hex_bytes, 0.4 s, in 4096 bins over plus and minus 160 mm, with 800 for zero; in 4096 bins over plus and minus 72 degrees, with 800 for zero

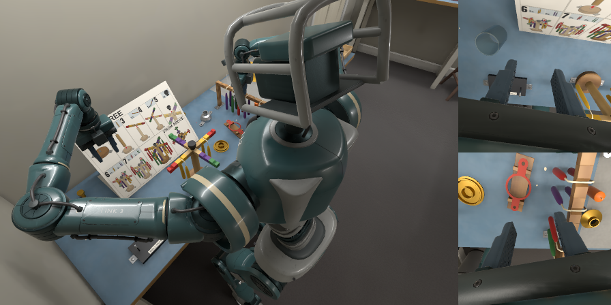R 35 666 888, 0 100 -1, 41 1 91, 50. L -408 595 510, 0 100 0, 70 -1 71, 46. Base. Camera 851, -2 76 65, 100 3 0

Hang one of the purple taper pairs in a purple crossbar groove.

7C6A698658018069658AA800800800800800800955800800800
